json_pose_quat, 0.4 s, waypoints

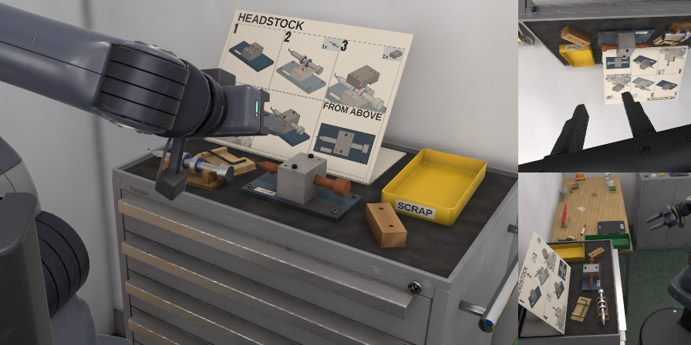R 150 -268 256, 71 -55 -45, 52 83 -20, 45. Base. Camera -567 -170 526, 90 -13 -42, -14 -99 2
{"arm": {"position": [0.150, -0.268, 0.256], "rotation": [0.475, 0.184, 0.831, -0.224], "gripper": 0.045}, "base": [0.000, 0.000, 0.000]}

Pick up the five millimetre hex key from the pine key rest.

{"arm": {"position": [0.228, -0.266, 0.244], "rotation": [0.372, -0.109, 0.902, -0.189], "gripper": 0.013}}
